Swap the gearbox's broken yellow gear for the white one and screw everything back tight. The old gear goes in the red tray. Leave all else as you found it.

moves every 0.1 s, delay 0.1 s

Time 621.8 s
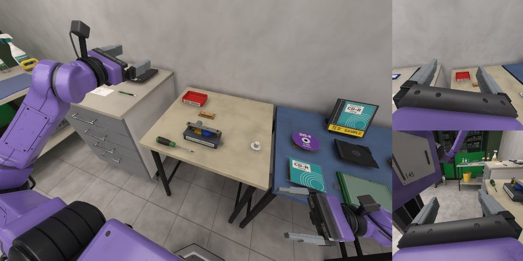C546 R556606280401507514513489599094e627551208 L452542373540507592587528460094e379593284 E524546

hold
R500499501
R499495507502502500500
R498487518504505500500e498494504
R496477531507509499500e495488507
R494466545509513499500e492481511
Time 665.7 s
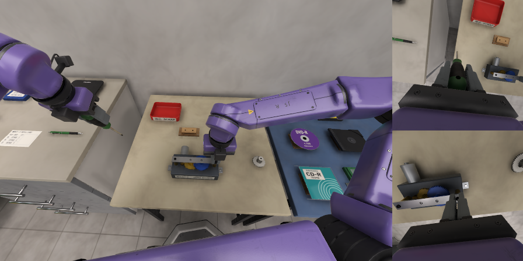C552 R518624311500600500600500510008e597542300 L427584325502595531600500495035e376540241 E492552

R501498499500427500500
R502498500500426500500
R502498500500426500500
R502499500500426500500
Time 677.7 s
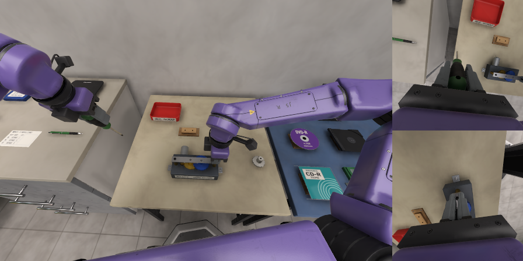C552 R518623311500600500502500400008e598544301 L427584325502595531600500495035e376540241 E492552

R500500500500427500500
R500500500500427500500
R500500500500427500500
R500500500500426500500
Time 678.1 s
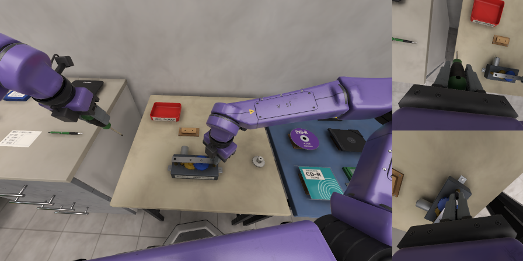C552 R518623311500600500581500441008e597543300 L427584325502595531600500495035e376540241 E492552

R500500500500426500500
R500500500500426500500
R500500500500426500500
R500500500500426500500
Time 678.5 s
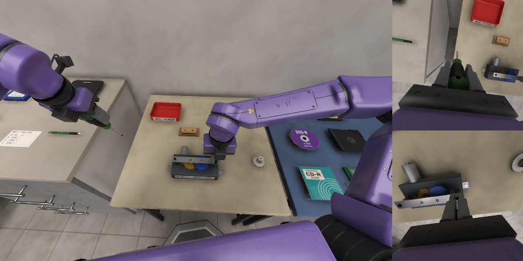C552 R518623311500600500600500509008e597542300 L427584325502595531600500495035e376540241 E492552

R501500500500426500500
R501499500500427500500
R501499500500427500500
R501499500500426500500
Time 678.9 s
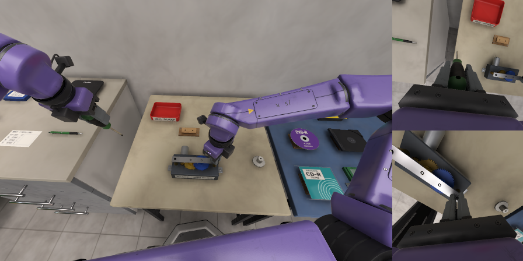C552 R518623311500600500552500585008e596541300 L427584325502595531600500495035e376540241 E492552

R501499500500426500500
R501499500500426500500
R501499500500426500500
R501499500500426500500
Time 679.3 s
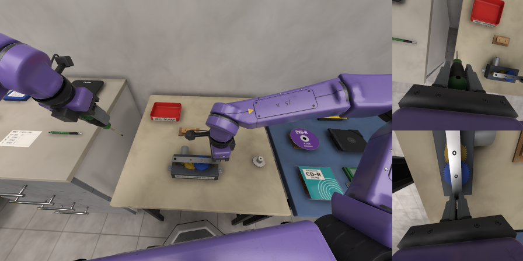C552 R518623311500600500472500596008e596540299 L427584325502595531600500495035e376540241 E492552

R501499500500426500500
R501499501500427500500
R501499501500427500500
R501499501500427500500
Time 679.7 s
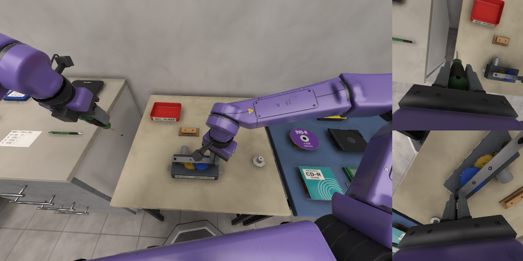C552 R518623311500600500411500545008e596540299 L427584325502595531600500495035e376540241 E492552

R501499501500426500500
R501499501500426500500
R501499501500426500500
R500499501501430500500
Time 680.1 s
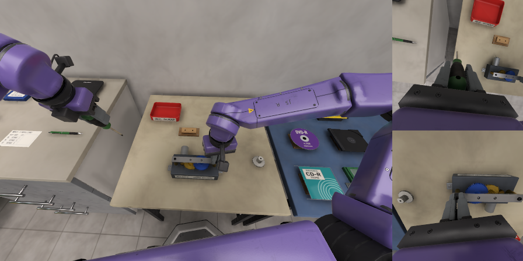C552 R518623311500600499403500474008e596539299 L427584325502595531600500495035e376540241 E492552

R500499501501449500500
hold
R500499501500489500500
hold
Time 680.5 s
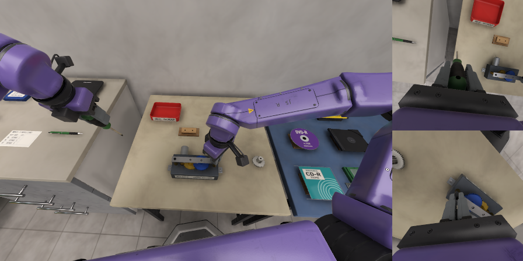C552 R518623311500600500431500428008e596539299 L427584325502595531600500495035e376540241 E492552

hold
hold
hold
R500499501501524500508
R500499501501547500500
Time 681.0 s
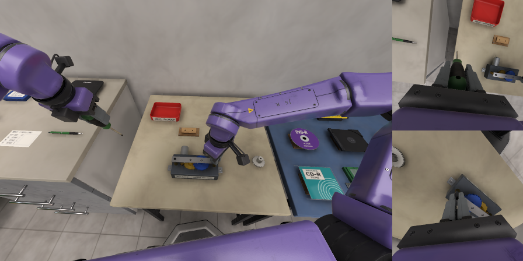C552 R518623311500600500432500427008e596539299 L427584325502595531600500495035e376540241 E492552

R500500500500566500500
R500501499500572500500
R500501499500573500500
R500500500500573500500
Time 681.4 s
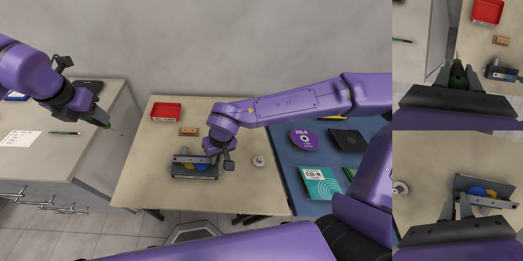C552 R518623311500600500401500488016e596540299 L427584325502595531600500495035e376540241 E492552

R500500500500573500500
R500500500500574500500
R500500500500574500500
R500500500500574500500
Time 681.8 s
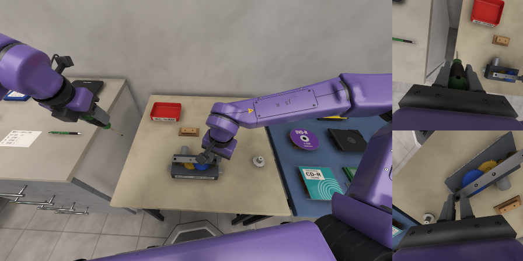C552 R518623311500600500417500556016e596540299 L427584325502595531600500495035e376540241 E492552

R500500500500574500500
R500500500500574500500
R500500500500574500500
R500500500500574500500
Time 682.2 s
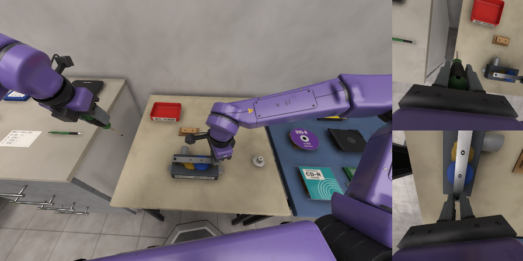C552 R518623311500600500486500599016e596541300 L427584325502595531600500495035e376540241 E492552

R501500500500573500500
R501501499500573500500
R500501499500573500500
R500500500500574500500
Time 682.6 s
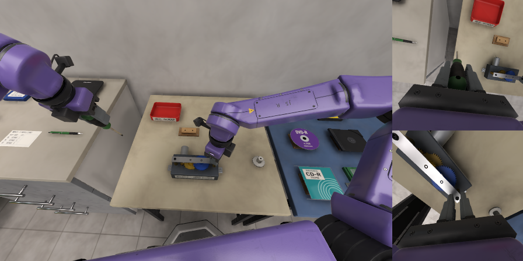C552 R518623311500600500563501578016e597542300 L427584325502595531600500495035e376540241 E492552

R500500500500574500500
R500500500500574500500e499499499
R500500500500574500500
R500500500500574499500
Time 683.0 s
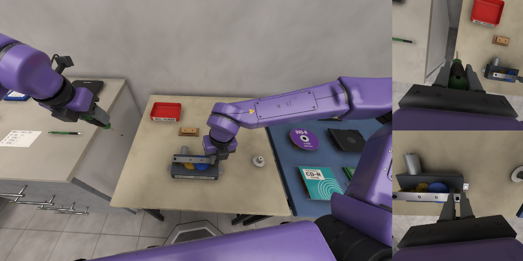C552 R518623311499600500600501496016e597542300 L427584325502595531600500495035e376540241 E492552

R500499500500574499500
R500500500500574500500
R500500500500574500500
R500500500500574500500
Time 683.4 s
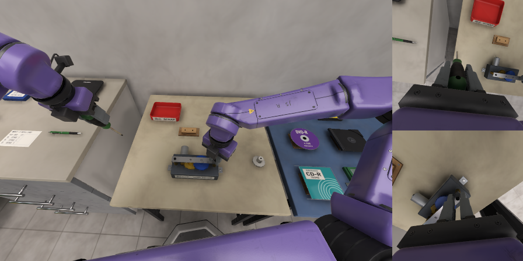C552 R518623311500600500564500423016e597543300 L427584325502595531600500495035e376540241 E492552

R500500499500573500500
R500500500500570500500
R500500500500551500500
R500500500500525500491
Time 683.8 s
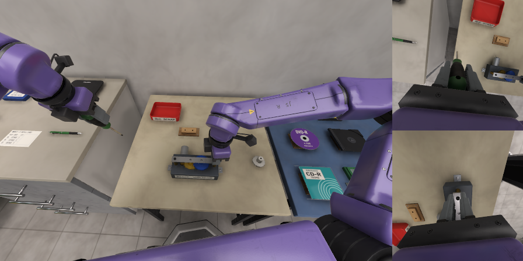C552 R518623311500600500489500401016e597544301 L427584325502595531600500495035e376540241 E492552

R500500500500488500500
R500500500500457500500
R500500500500437500500
R500499500500429500500
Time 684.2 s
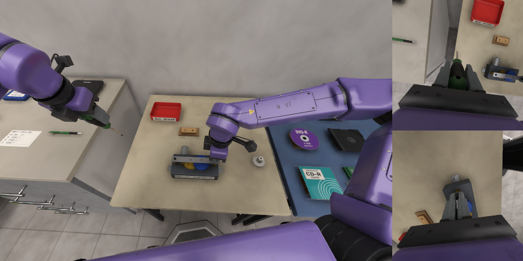C552 R518623311500600500493500400008e597544301 L427584325502595531600500495035e376540241 E492552

R501499500500427500500
R501499500500427500500
R500499500500426500500
R500499500500426500500
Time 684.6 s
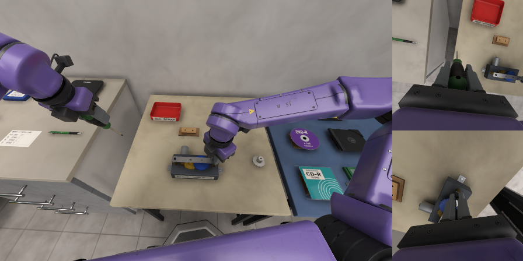C552 R518623311500600500574500433008e597542300 L427584325502595531600500495035e376540241 E492552

R500499500500426500500
R500499500500426500500
R500499500500426501500
R500499500500426501500
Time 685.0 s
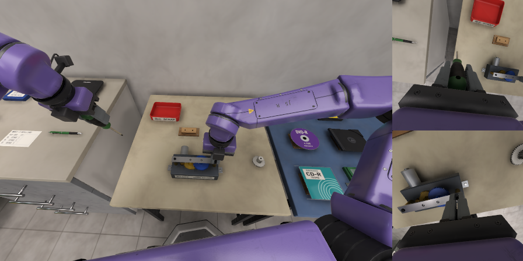C552 R518623311500600500600500509008e596541300 L427584325502595531600500495035e376540241 E492552

R500499500500427501500
R500499500500427500500
R500499500500427500500
R501499500500426500500
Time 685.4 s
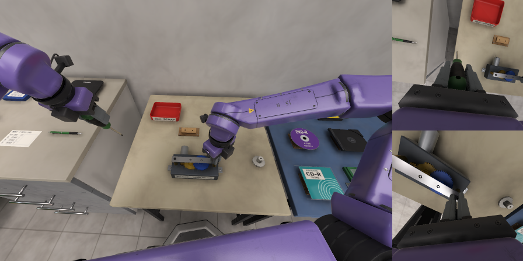C552 R518623311500600499561500579008e596541300 L427584325502595531600500495035e376540241 E492552

R501499500500426500500
R501499500500426500500
R500499500500426500500
R500499500500426501500
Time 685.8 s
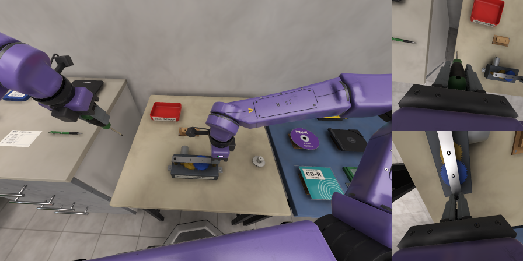C552 R518622311500600500483500598008e596540299 L427584325502595531600500495035e376540241 E492552

R500500500500426501500
R500500500500426500500
R500499500500426500500
R500499500500427500500
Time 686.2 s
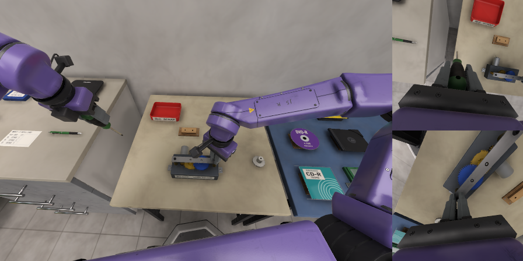C552 R518622311500600500422500562008e596540299 L427584325502595531600500495035e376540241 E492552

R500499500500427500500
R500499500500427500500
R501499500500426500500
R500499500500430500500
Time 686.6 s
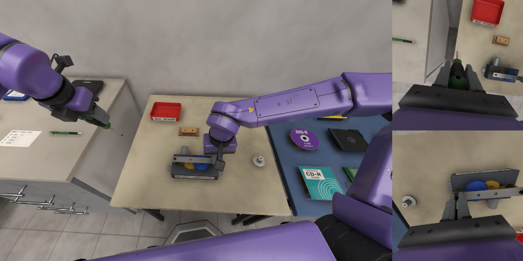C552 R518622311500600500403500475008e596539299 L427584325502595531600500495035e376540241 E492552

R500499500500449500500
R500500500500471500500
hold
hold
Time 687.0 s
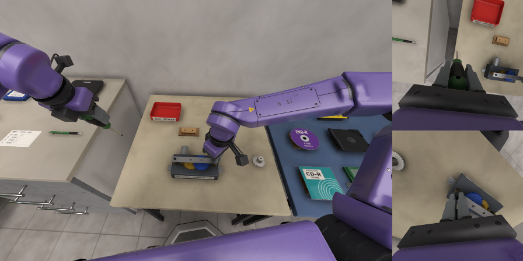C552 R518622311500600500431500428008e596539299 L427584325502595531600500495035e376540241 E492552

hold
hold
R500495500
R500490502500503500500
R497486508500514500500
